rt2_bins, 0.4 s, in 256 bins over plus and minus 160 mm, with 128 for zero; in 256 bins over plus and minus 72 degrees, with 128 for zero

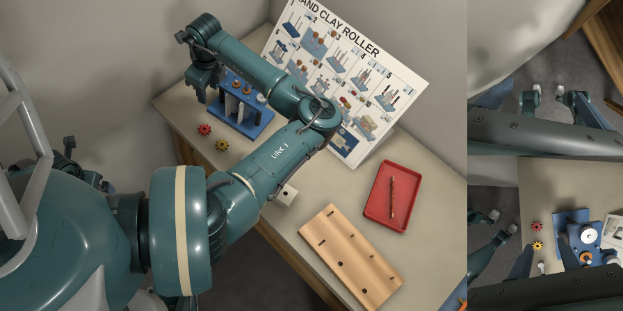R 484 -262 157, 0 -1 -100, 80 -60 0, 44. L 295 62 21, 17 -3 -99, -21 -98 -1, 110. Base. Camera -110 -255 981, 44 -6 -89, -8 -100 3

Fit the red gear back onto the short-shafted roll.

0 115 136 76 128 128 197 153 128 128 128 128 128 128 0 128 128 128
